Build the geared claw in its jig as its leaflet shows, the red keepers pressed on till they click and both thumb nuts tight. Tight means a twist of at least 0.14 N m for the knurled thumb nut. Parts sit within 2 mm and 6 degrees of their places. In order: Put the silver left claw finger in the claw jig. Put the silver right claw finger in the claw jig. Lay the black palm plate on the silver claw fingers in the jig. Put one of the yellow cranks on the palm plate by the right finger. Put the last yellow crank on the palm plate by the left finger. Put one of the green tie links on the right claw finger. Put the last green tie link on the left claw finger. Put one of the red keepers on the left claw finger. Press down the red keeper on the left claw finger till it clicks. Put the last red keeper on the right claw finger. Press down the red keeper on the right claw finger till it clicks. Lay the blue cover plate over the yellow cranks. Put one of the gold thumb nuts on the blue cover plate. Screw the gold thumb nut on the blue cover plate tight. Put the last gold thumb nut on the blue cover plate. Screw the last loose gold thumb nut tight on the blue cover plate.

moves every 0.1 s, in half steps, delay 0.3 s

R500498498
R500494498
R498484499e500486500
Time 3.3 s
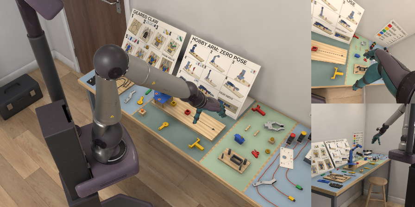C546 R549750472500600500590500544096t515488623i521606624m504606625r487607622l472604602e467640427

R498470499e500470500
R498454499e500454500
R500440498e494448499
R500438498e492446500
R500440498e494448499
R498446499e498448500
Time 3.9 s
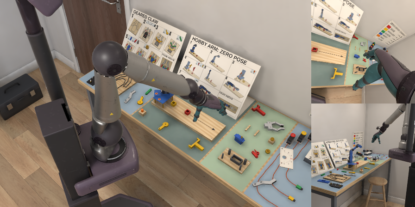C546 R549746472500600500590500544096t515488623i521606624m504606625r487607622l472604602e466636427

R498448499e500448500
R498446499e500448500
R500448498e500448500
R500448498e502448500
R500448498e502448500
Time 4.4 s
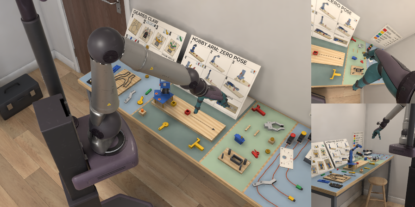C546 R549733472500600500590500544096t515488623i521606624m504606625r487607622l472604602e465625427

R498446499e500448500
R498448499e502448500
R498458499e508448500
R500472498e512462499
hold
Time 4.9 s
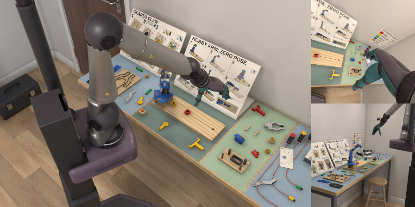C546 R549722472500600500590500544096t515488623i521606624m504606625r487607622l472604602e465613427

R500496498
hold
hold
hold
hold
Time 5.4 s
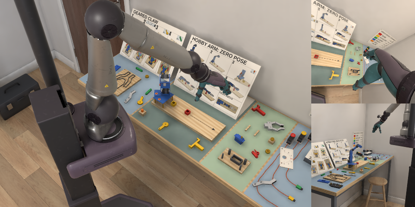C546 R549717472500600500590500544096t515488623i521606624m504606625r487607622l472604602e467606427

Rm500499500
Ri498500500m500485500r500492501l500499501
Ri496500500m500453485r500462496l502480507
Ri495500500m501445465r502437471l505448498
Rm502458453r502447450l507438471
Ri498500500m502483464r502474451l505459452
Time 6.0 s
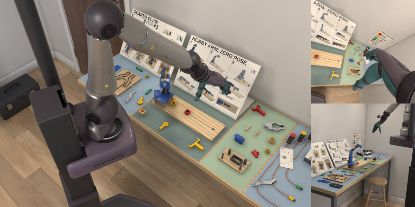C546 R549716472500600500590500544096t515488623i520606624m504596625r487601622l472603603e467606427

Rr501495473l502486462
Rl500500483
hold
R498514499t500511501i500489501r500501499l501501497
R498544499r500501499
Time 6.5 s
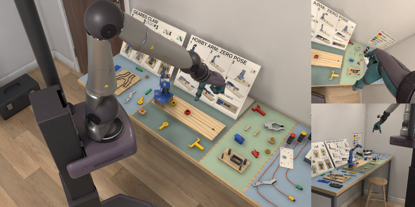C546 R549716472500600500590500544072t515488623i516605624m506544575r490540568l478538563e467606427

R498576499t500513500i500487500
R500600498t500510496i499487489
R500610498t500512490i500486484
R498624499t501512484i501489485
R498640499t501510486i502490492
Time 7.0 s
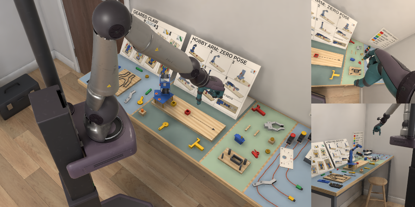C546 R549724472500600500590500544051t515501624i515591625m506544574r490540566l479539559e471607428

R499654496t501511491i502490497
R499660496t501510497i501494499
R499652496t500505499i500495500
R497640497
R497612497
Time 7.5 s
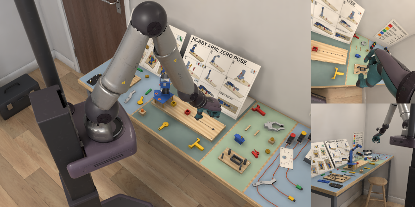C546 R549753472499600500590501544023t517519607i517571608m506544574r490540566l479539559e495617444

R498584499t500501500
R498550499
Rt501503500
R498506499t500500499i500498500
Rt500502499i501496498m500500498r500500498l500500499
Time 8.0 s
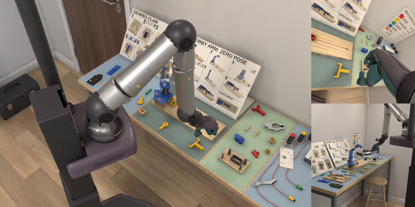C546 R549779472500600500590500544017t517523606i517568608m506544574r490540566l479539559e517639456

Rt500500501i500499500m500499500r500500499l500500501
Rt500503500i500498499m500500499l500500499
Rt500501501i499502501m500500501r500500501l500500501
hold
hold
R499496496i500501500
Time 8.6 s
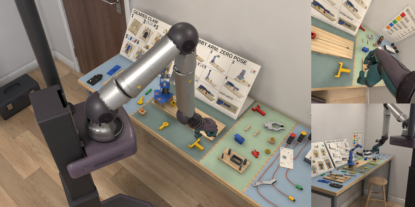C546 R549781472500600500590500544013t517526606i518565607m506544573r490540565l479539559e519642457

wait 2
R498500499
hold
B501499502
B504492512
B510481528
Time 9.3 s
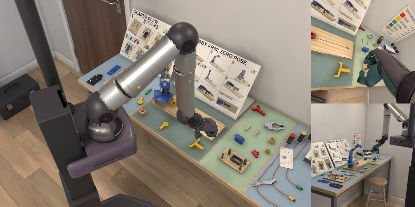C546 R549781472500600500590500544014t517527607i517567608m506544574r490540566l479539560e519642457

B516469545
B522461558
B525455567
B527453571
R498498500 B526454569
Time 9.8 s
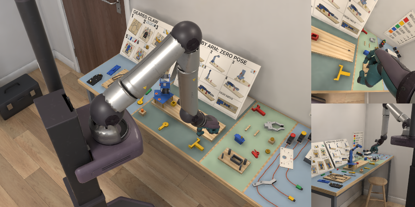C546 R552781476500600500585500552014t517527607i517567608m506544574r490540566l479539560e523642458

B523460562
B518468550
B512478534
B505490516
hold
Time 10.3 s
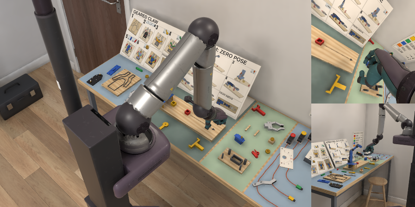C546 R560781488500600500571500571014t517527607i517567608m506544574r490540566l479539560e535642464

hold
hold
hold
hold
hold
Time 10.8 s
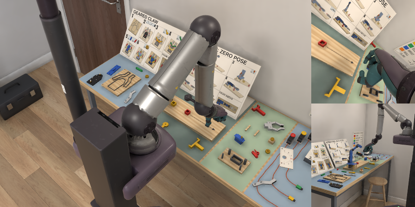C546 R560781491500600500568500574014t517527607i517567608m506544574r490540566l479539560e537642466

hold
R517500477
R537504456500494500500
R562506430500478500500
R571508418500460502500
R571508416500448502500
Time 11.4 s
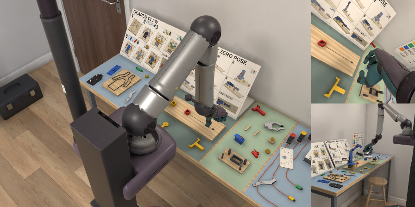C546 R561781490500600500568500574014t517527607i517567608m506544574r490540566l479539560e538642465

R562506424502444500500
R556504434502444500500e548522370
R558504433501446498500e530522425
R572506420500446500500e523530468
R584510400498452500500
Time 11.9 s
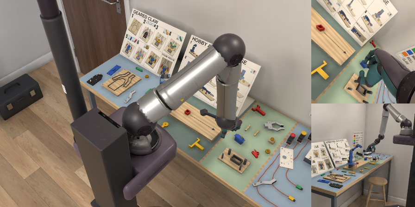C546 R575783476499600500546500589014t517527607i517567608m506544574r490540566l479539560e554644440

R591512388499468502500
R596510381
R598510381
R595510386
R587510398e525556457
